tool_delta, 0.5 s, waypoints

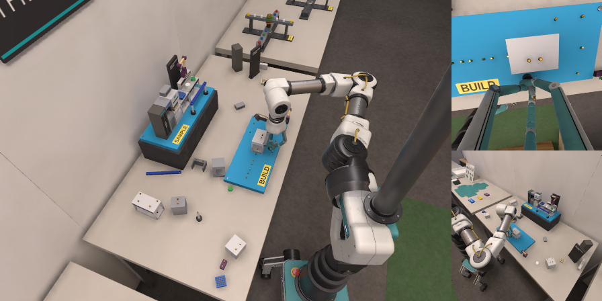R 180 1027 784, 5 100 5, 84 -7 53, 7, tips 0 4 197, 1 -13 195, 11 8 197. Base. Camera 1084, -2 80 60, 100 3 0

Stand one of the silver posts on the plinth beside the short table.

R495501503463485497514t500509496i485505496m508481494 B500500500
